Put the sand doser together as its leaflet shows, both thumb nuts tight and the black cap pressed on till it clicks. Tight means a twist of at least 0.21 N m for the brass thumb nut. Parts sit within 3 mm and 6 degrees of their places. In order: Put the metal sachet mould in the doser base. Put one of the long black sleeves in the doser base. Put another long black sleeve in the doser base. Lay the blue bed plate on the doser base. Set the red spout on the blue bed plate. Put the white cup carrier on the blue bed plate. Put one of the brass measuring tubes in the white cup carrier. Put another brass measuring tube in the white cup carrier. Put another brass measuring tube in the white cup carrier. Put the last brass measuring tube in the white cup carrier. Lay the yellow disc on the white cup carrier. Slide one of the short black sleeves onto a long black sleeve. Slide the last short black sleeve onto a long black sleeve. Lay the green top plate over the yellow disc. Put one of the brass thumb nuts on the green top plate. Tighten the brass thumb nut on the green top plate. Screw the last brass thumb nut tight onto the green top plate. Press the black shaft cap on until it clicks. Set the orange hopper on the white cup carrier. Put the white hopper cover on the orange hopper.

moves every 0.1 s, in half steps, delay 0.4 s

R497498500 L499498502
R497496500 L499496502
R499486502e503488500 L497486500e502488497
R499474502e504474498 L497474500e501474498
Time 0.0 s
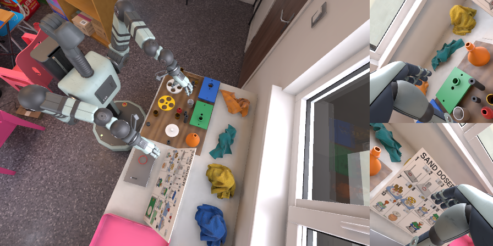C569 R479695286500600499588500453081t513490603i518589604m503590605r489590602e387636317 L515691367501600500411501546081t513510603i518411604m503411605r489410602e447637432

R497462500e504464498 L497462500e501464498
R497454500e503460500 L498454503e501460498
R499448502e502458501 L499448502e500458497
R499448502e502458501 L499448502e501458496
R497456500e503460500 L497456500e502460497
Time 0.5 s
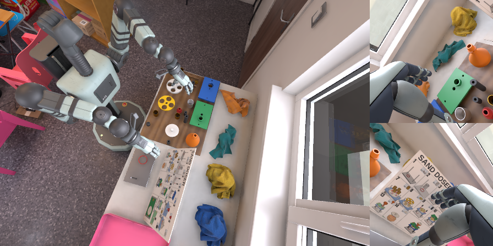C569 R479691286500600499588500453081t513490603i518589604m503590605r489590602e387633317 L515687367500600500411501546081t513510603i518411604m503411605r489410602e447634432

R497458500e503460500 L497458500e502460497
R499460502e503460500 L497460500e502460497
R499462502e504460498 L499462502e504460498
R497458500e504460498 L499458502e504460498
R497456500e501460498 L499456502e502460497
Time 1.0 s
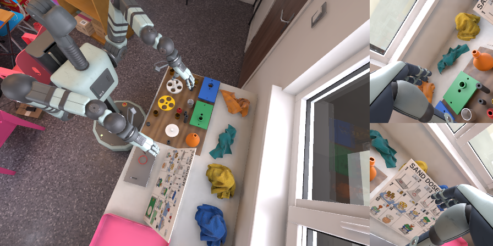C569 R479678286500600499588500453081t513490603i518589604m503590605r489590602e387621317 L515674367501600500411501546081t513510603i518411604m503411605r489410602e447622432

R497458500e503460500 L497458500e501460498
R498460503e504460498 L497460500e501460498
R499458502e504460498 L497460500e504460498
R497460500e504460498 L499460502e504460498
R497462500e504460498 L499460502e504460498
